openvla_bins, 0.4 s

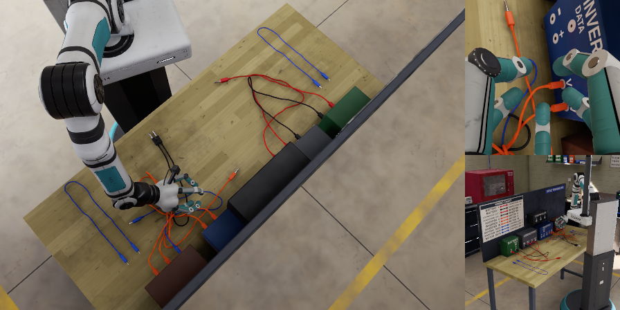R -127 133 1210, 72 8 69, -4 100 -8, 46, tips 0 -31 146, 29 -9 146, 18 25 146, -18 25 146, -29 -9 147. Base. Camera 1351, 4 -31 -95

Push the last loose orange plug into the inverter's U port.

169 96 156 127 106 82 74 128 128 128 128 128 128 128 128 128 128 128 128 128 128 128 128 128 128
